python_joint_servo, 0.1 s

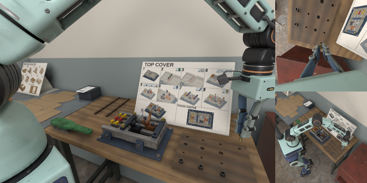R joints 21 49 -15 79 14 54 4, 540 -297 76, 0 0 -100, 69 73 0, 12. Torso joints 382. Base. Camera 53 -311 360, 68 64 -34, 67 -74 -6
arm.servo_j([0.369, 0.847, -0.254, 1.386, 0.236, 0.935, 0.074])
arm.gripper.move(0.012)
torso.move(0.382)
base.move(0.000, 0.000, 0.000)

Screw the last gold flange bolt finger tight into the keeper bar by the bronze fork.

arm.servo_j([0.387, 0.762, -0.199, 1.437, 0.169, 0.967, -0.139])
arm.gripper.move(0.007)
